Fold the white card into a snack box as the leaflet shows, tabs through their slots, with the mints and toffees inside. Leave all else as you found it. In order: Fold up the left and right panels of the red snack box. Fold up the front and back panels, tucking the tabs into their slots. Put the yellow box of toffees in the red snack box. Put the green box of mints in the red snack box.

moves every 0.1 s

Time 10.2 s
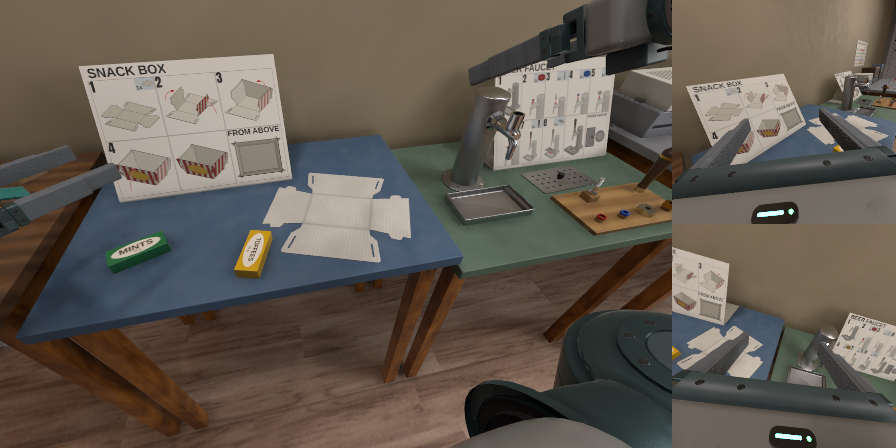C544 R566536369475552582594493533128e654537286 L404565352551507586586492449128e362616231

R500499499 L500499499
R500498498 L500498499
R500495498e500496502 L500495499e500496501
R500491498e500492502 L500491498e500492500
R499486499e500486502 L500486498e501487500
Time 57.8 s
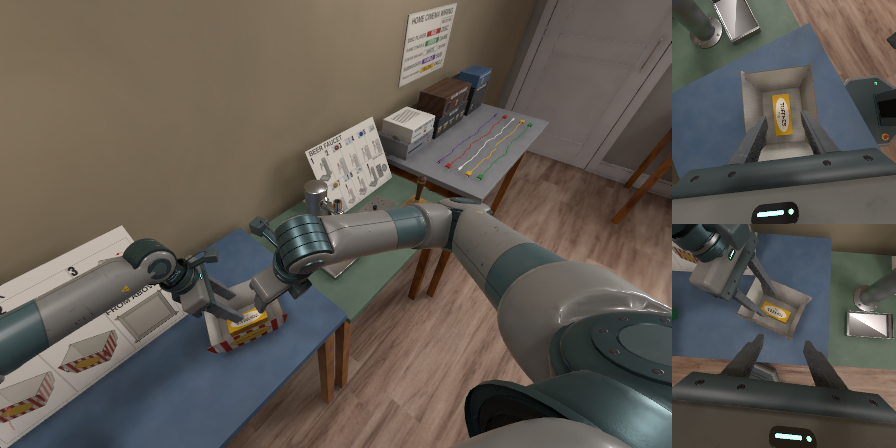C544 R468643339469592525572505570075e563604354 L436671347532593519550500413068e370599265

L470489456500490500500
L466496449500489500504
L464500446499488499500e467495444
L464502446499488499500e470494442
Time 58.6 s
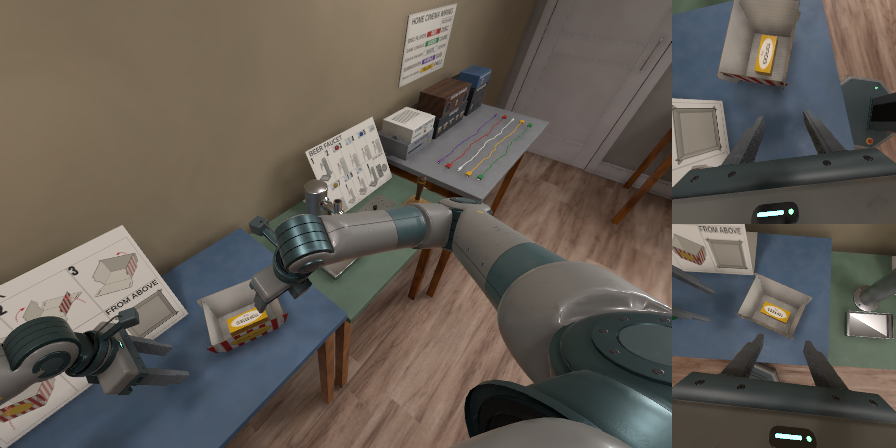C544 R468643339469592526572505570075e564604355 L411672312526593528573501431073e349595225

L463512448499488500500
L463512448499489500500
L464512449500489500500
L464511449500488500500
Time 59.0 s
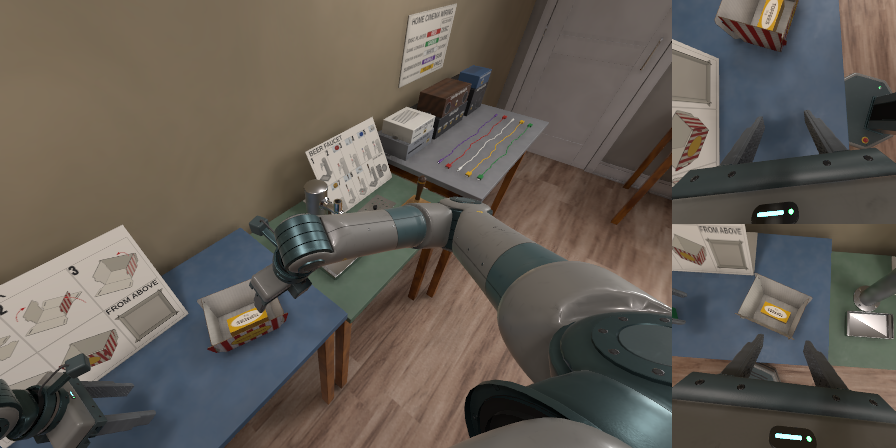C544 R468643339469592526572505570075e564604355 L397676294522593531582500442074e345591203

L465510449500488500500
L465510449500488500500
L467510450500488500500
L467509450500488500500
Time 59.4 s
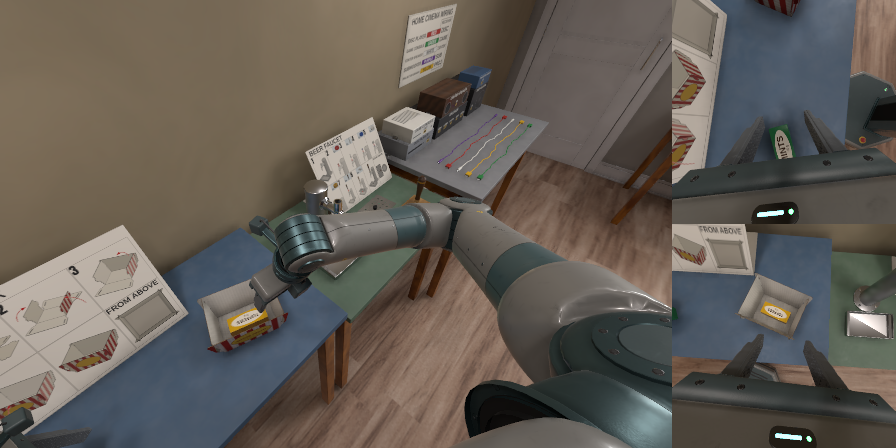C544 R468643340469592526572505570075e564604355 L385680277517592534590500456074e345583184

L468508450499488500500
L469508453499489500500
L479505467500492500500
hold
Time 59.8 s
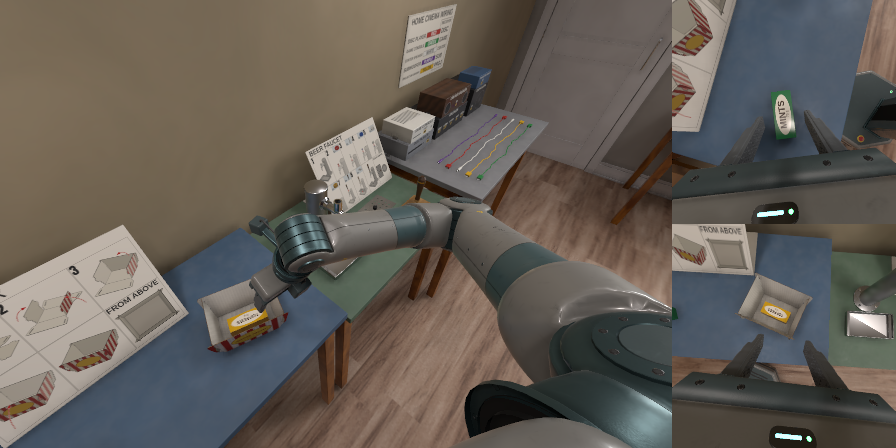C544 R468643340469592526572505570075e564604355 L375683263513593535594500466074e346574170

hold
hold
hold
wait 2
L502499499
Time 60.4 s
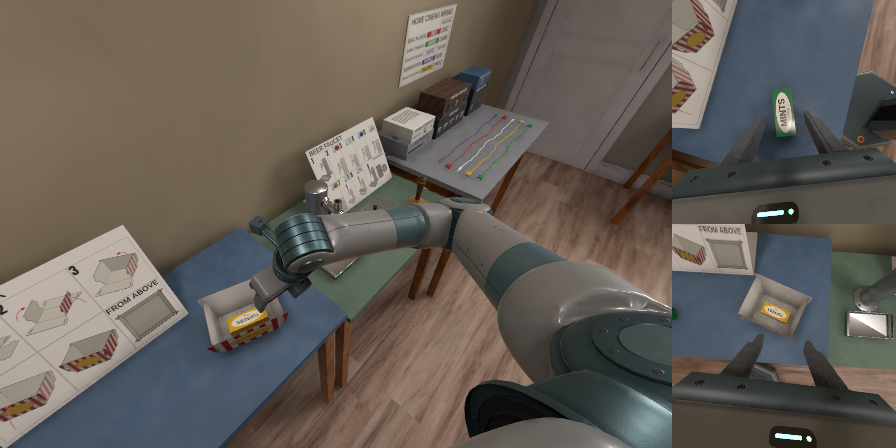C544 R468643340469592526572505570075e564604355 L375683262513592536594500467074e347574169

hold
hold
L503509502499501501500
L504520503499502501500e498513514
L504525505
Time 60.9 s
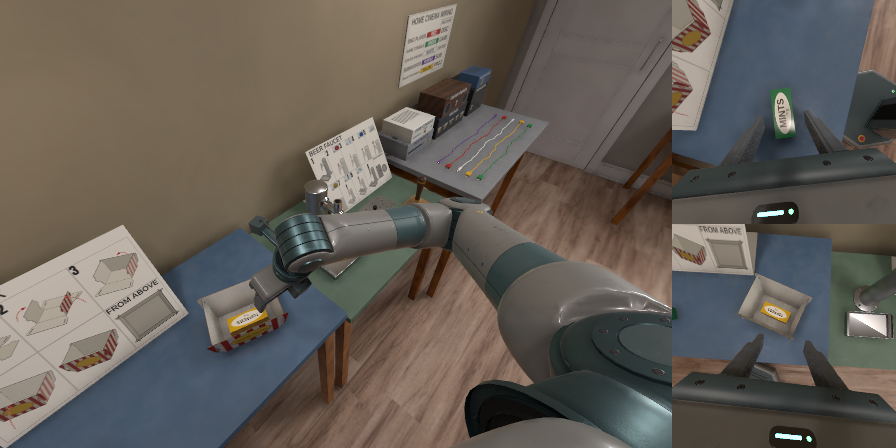C544 R468643340469592526572505570075e564604355 L375686262513593535594500466074e346576171

L503523506500501500500
L504520507
L504518506
L503512504
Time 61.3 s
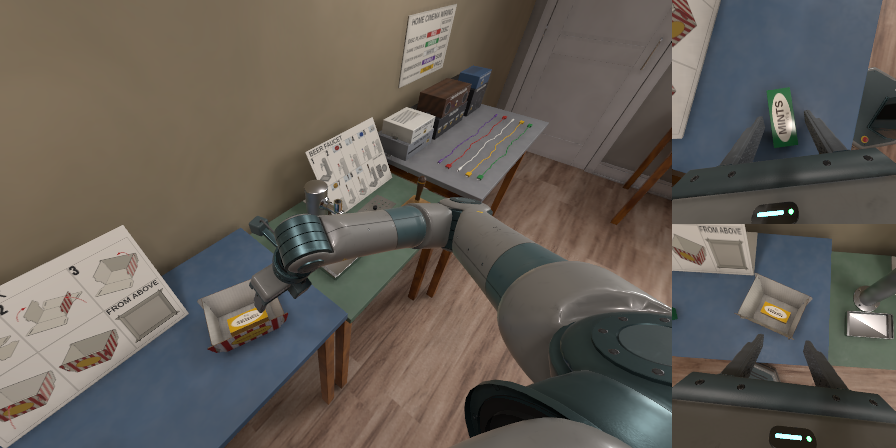C544 R468643340469592526572505570075e564604355 L376694265513593535594500465074e346581176

hold
hold
L501499500500500501460
L501498500500500500460
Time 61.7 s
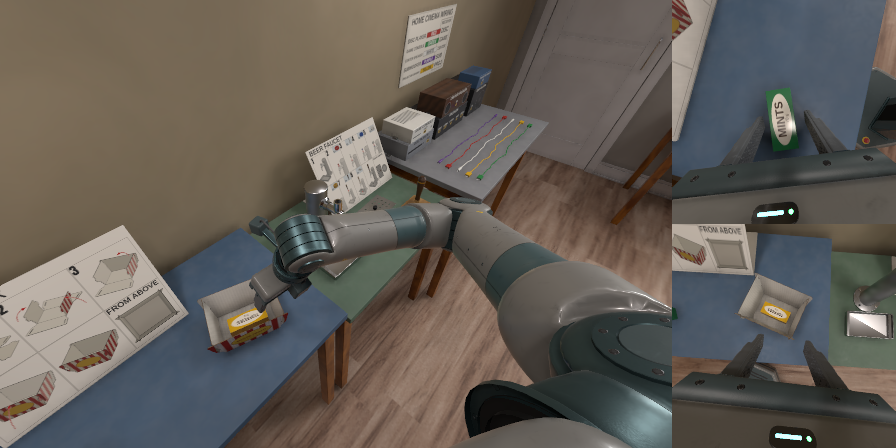C544 R468643340469592526572505570075e564604355 L377696265513593535594500465073e346583177

L501498500500500500460
L501499499500500500460
L501499499500500500490
L501499499500500500490
L501499500500500500490
hold
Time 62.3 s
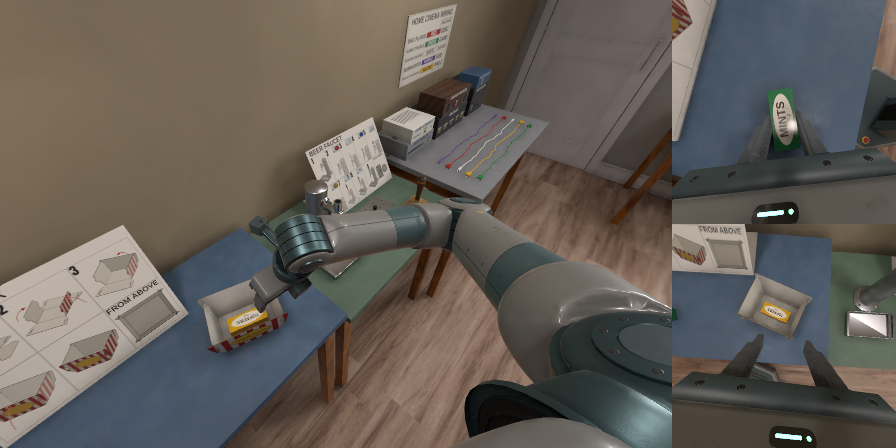C544 R468643340469592526572505570075e564604355 L376696265513593535594500465043e346583177

hold
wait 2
L503486501
L505474505501501500500
L513469516500504501500
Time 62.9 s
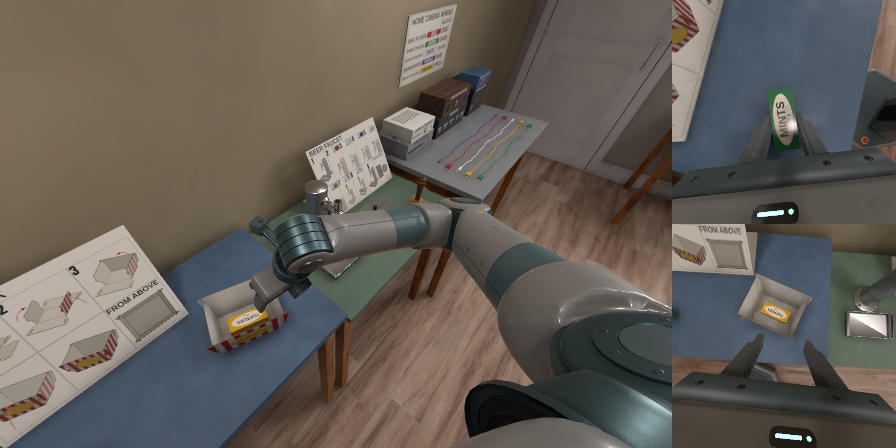C544 R468643340469592526572505570075e564604355 L377691266513593535594500465043e346581176

L524473529500508500500
L532477542500511500500
L535479549500512500500
L538480551500513500500e498521551
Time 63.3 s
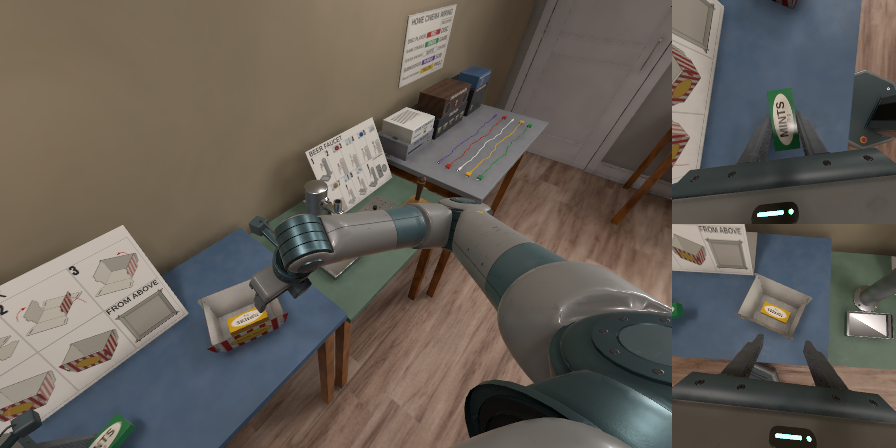C544 R468643340469592526572505570075e564604355 L388683281518593533588500453043e345585185

L538480551500512500500e499518555
L538480551501512500500e501515558
L538480550500511500500
L537479551500511500500
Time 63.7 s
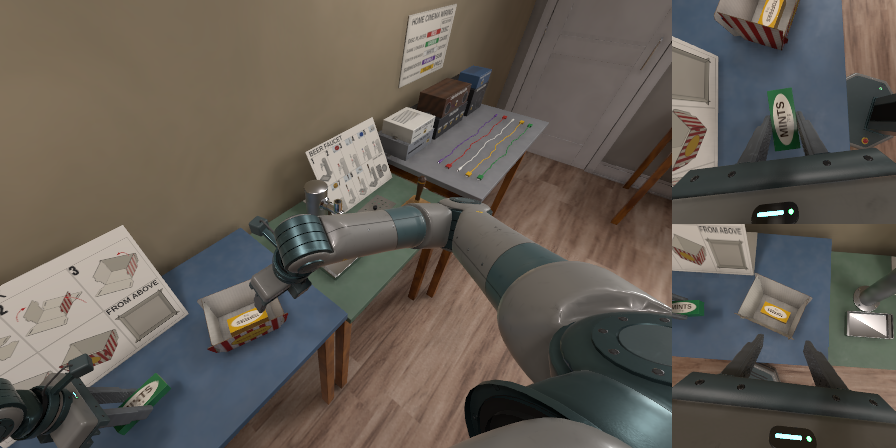C544 R468643340469592526572505570075e564604355 L401676299522593530580500441043e345591204

L537478551500510500500
L537478551501509500500
L537478551501509500500
L536480550501510500500
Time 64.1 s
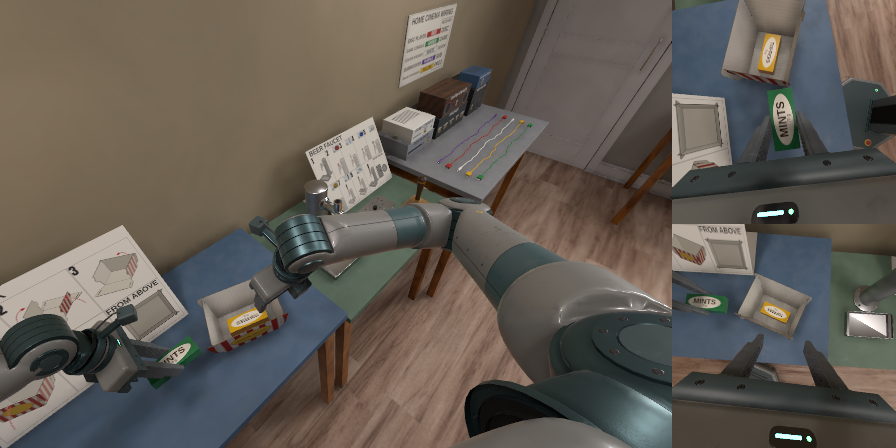C544 R468643339469592526572505570075e564604355 L413669317526593527573500432043e349595225

L536482550501510500500
L536487549500511500500e523499562
L537492548500512500500
L537498547501513500500
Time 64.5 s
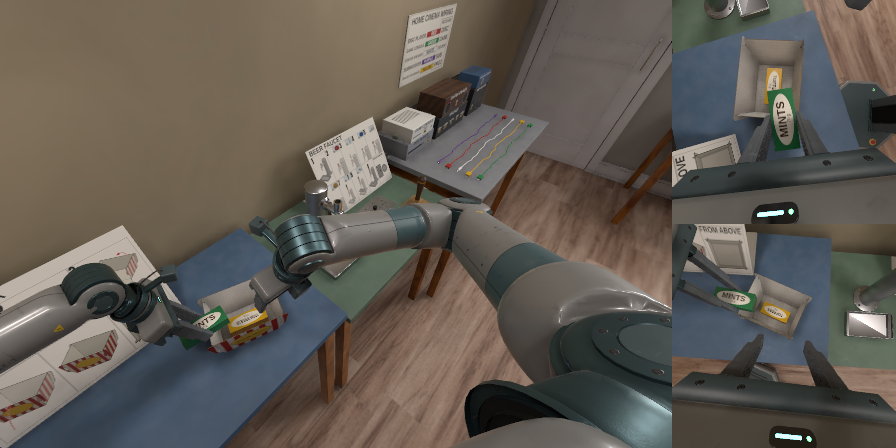C544 R468643339469592526572505570075e564604355 L426666334530593523562499422043e357595247

L537503546501514500500
L537507545501514500500
L534508542501513501500
L524506529501509501500
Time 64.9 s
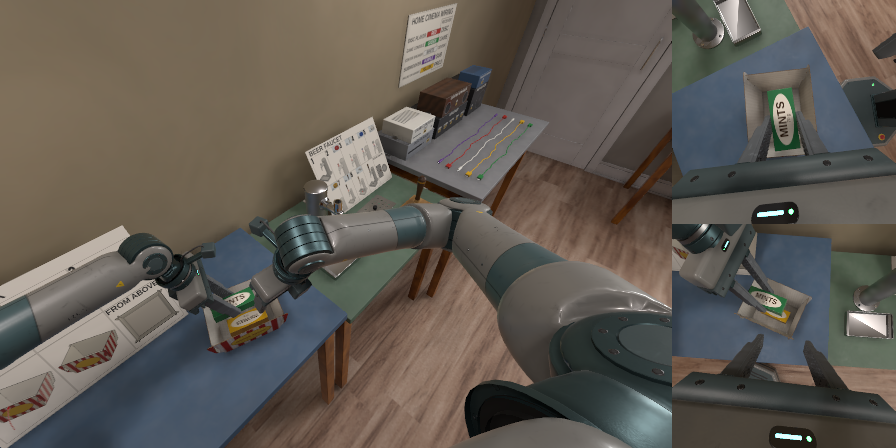C544 R468643339469592526572505570075e564604354 L438668350533593518548500412043e369597265

L512502514
hold
hold
hold
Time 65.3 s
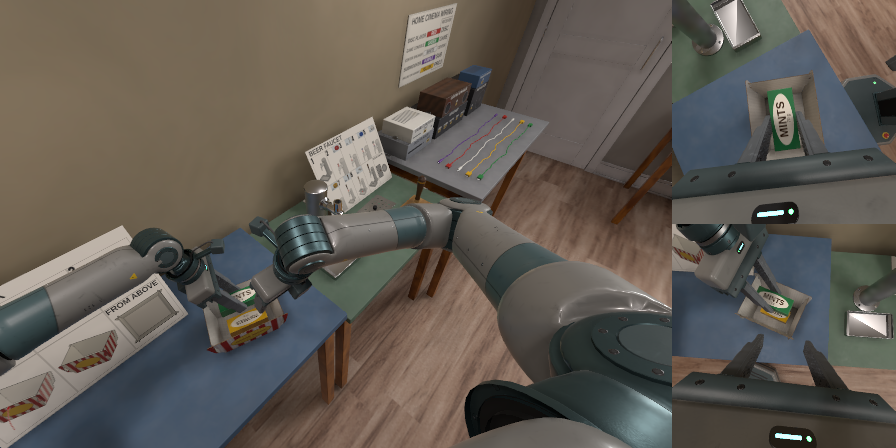C544 R468643339469592526572505570075e564604355 L440669352533593518546500411043e372597269

hold
hold
L500499499
L499499499
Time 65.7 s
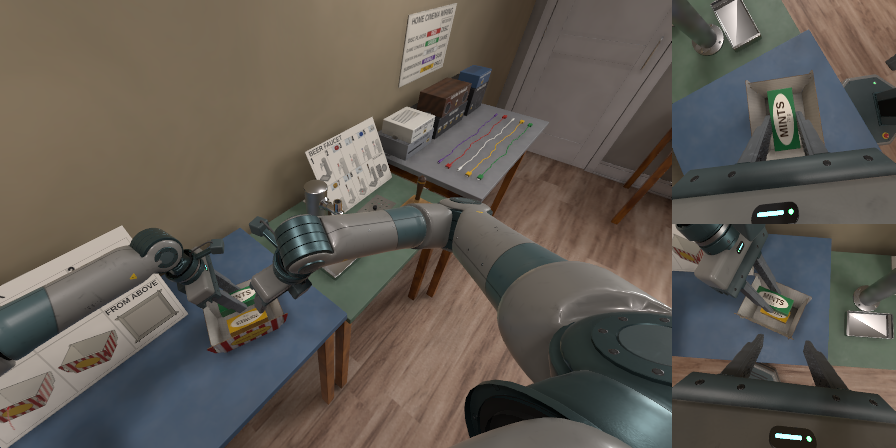C544 R468643339469592526572505570075e564604354 L440669352533593518546500411043e372597269

L499499498
hold
hold
hold
L500513499
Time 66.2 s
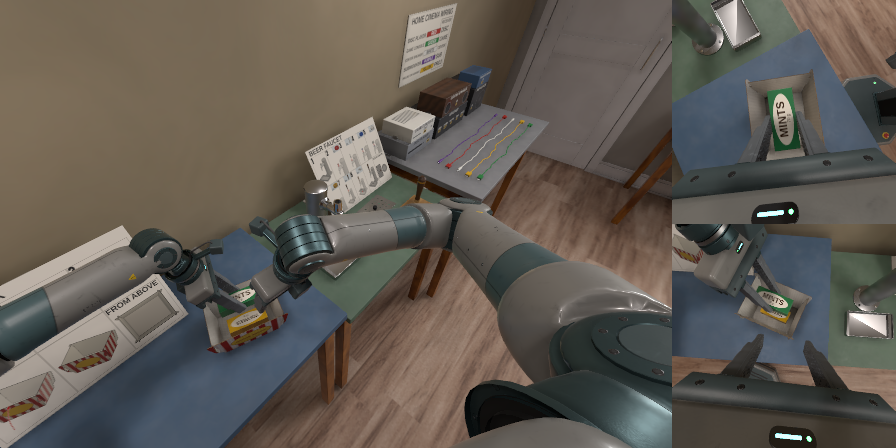C544 R468643339469592526572505570075e564604354 L439669352533593518547500411043e372597269

L499527498
L499537497
L499537498
L499532498500500500500
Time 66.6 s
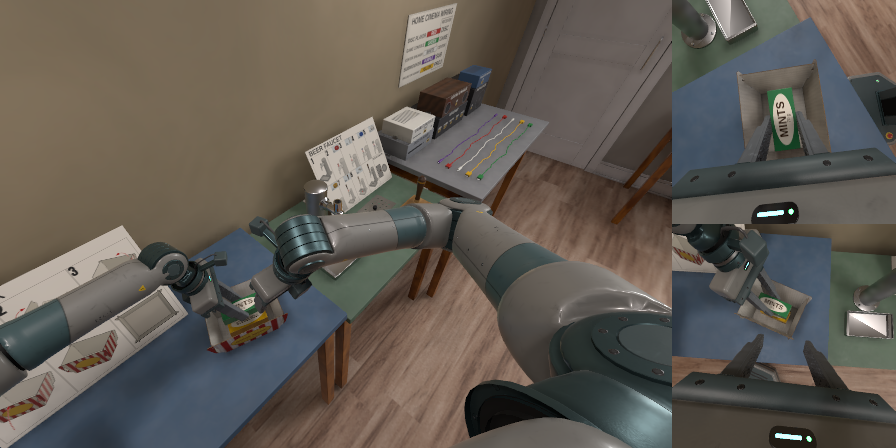C544 R468643339469592526572505570075e564604354 L439678352533593517546500411043e374602268

L499525498
L500519498
L500515499500500500514
L501510499
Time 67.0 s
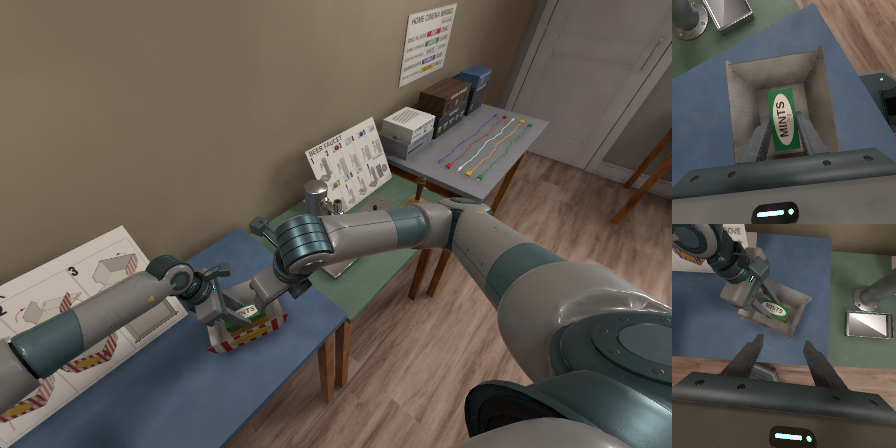C544 R468643339469592526572505570075e564604354 L439688352533593517546500411044e377607267

L500504499
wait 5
L500498499
hold
hold
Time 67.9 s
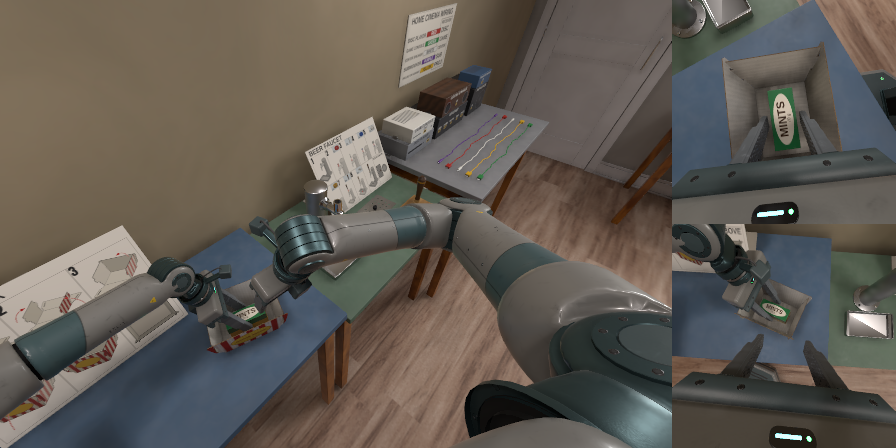C544 R468643339469592526572505570075e564604354 L439689352533593517546500411057e377607267

hold
L500488498
L500477498
L500465499
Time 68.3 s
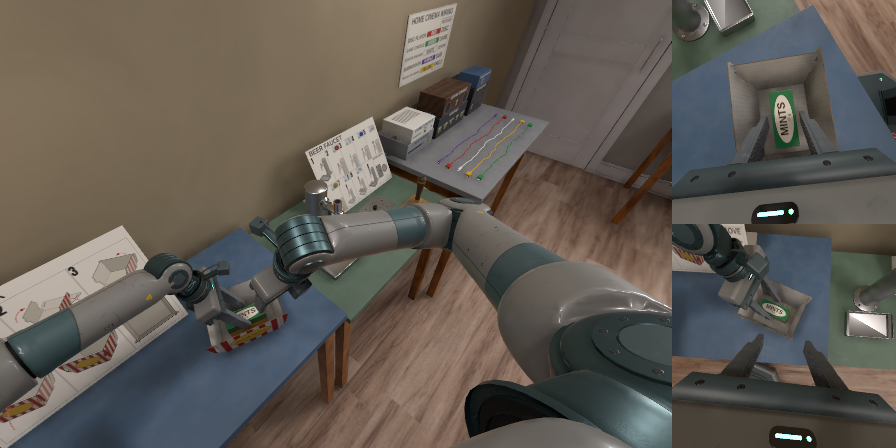C544 R468643339469592526572505570075e564604354 L439685352533593517546500411057e376605267

L501459498500501500504
L498453497
L494451492500500500512
L487451485
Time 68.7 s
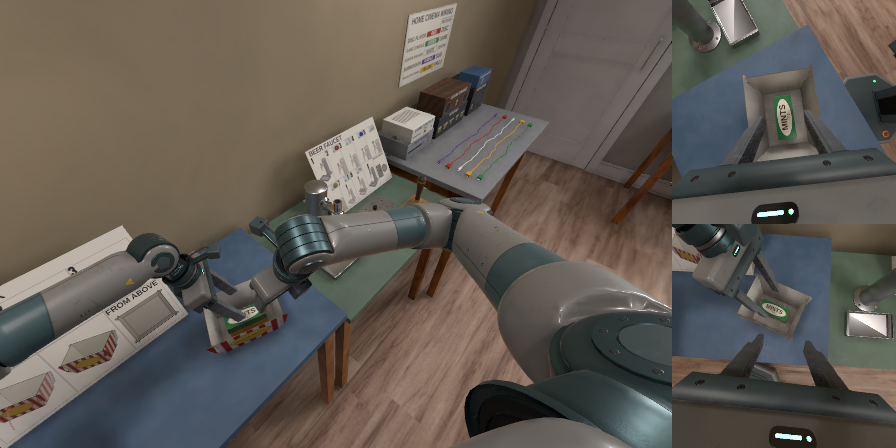C544 R468643339469592526572505570075e564604354 L437669350533593517546500411074e371598267

L482453478
L477455473
L476456471
L476457471
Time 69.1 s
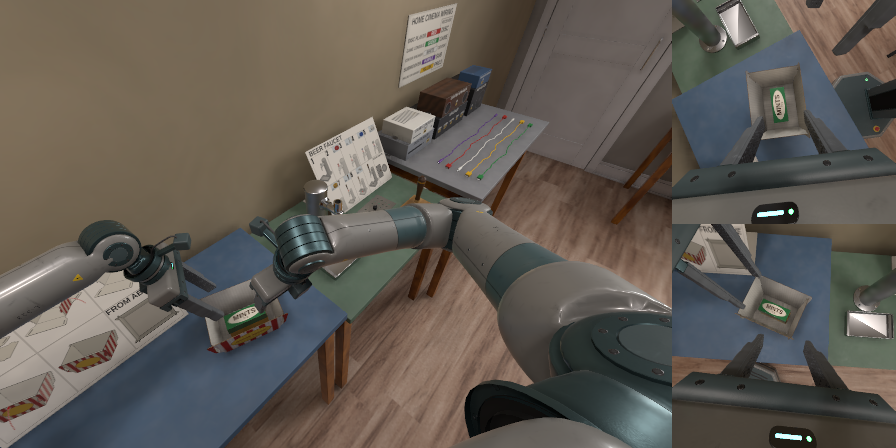C544 R468643339469592526572505570075e564604355 L430653341533593518546500411074e362590260

L478460473e477474478
L485472482e485482485
hold
hold
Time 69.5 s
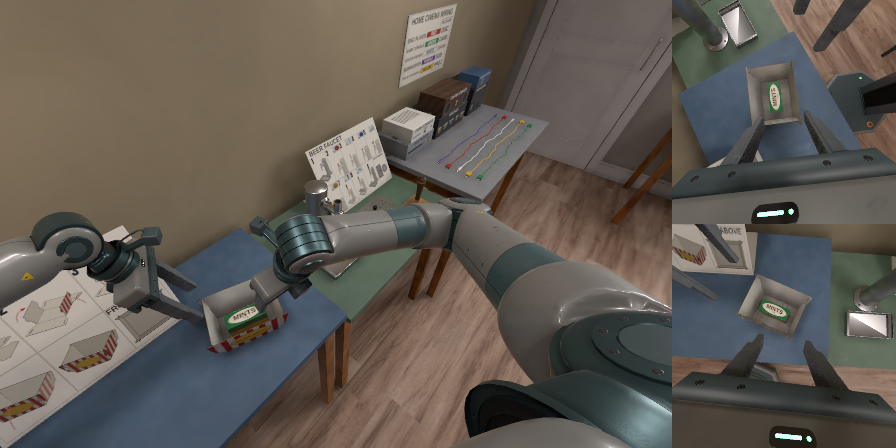C544 R468643339469592526572505570075e564604355 L425644336533593518546500411074e355583253

hold
hold
hold
hold
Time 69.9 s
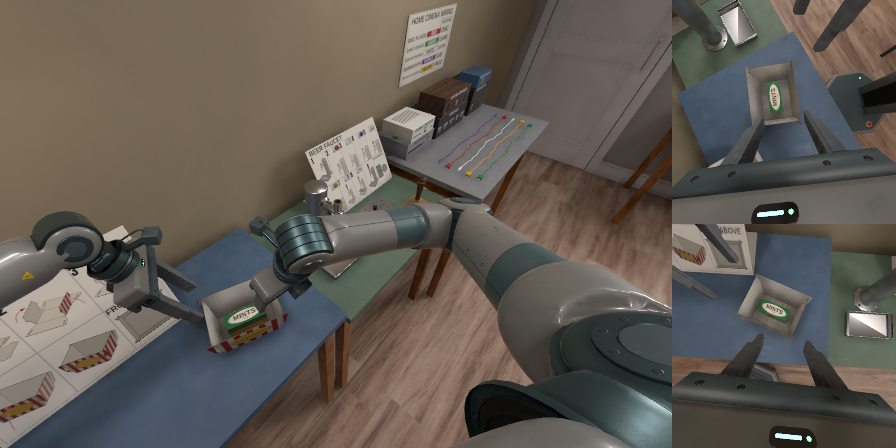C544 R468643339469592526572505570075e564604354 L425644336533593517546500411074e355583253

hold
hold
hold
hold
